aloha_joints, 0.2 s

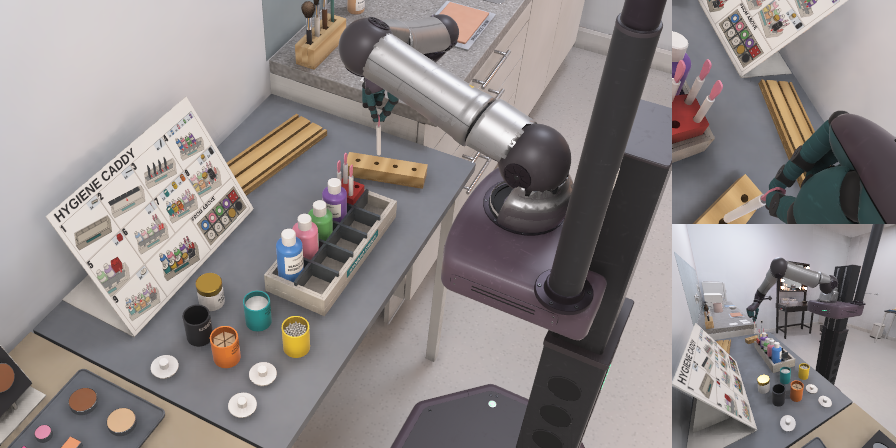R joints 10 78 -64 88 108 92 -132, 488 -294 180, 6 4 -100, 83 55 7, 0, tips 15 38 124, 17 51 125, 6 43 68, -10 40 61, -21 39 55. Torso joints 817. Base. Camera -170 1067 1357, 35 -61 -71, -87 -49 0
[0.169, 1.358, -1.121, 1.535, 1.885, 1.597, -2.305, 0.00, 0.015, 0.038, 0.124, 0.017, 0.051, 0.125, 0.006, 0.043, 0.068, -0.010, 0.040, 0.061, -0.021, 0.039, 0.055, 0.817, 0.000, 0.000, 0.000]

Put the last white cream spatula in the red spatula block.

[0.014, 1.229, -1.183, 1.776, 1.910, 1.525, -2.196, 0.00, 0.016, 0.048, 0.120, 0.019, 0.041, 0.122, 0.006, 0.043, 0.066, -0.010, 0.040, 0.059, -0.021, 0.040, 0.053, 0.817, 0.000, 0.000, 0.000]
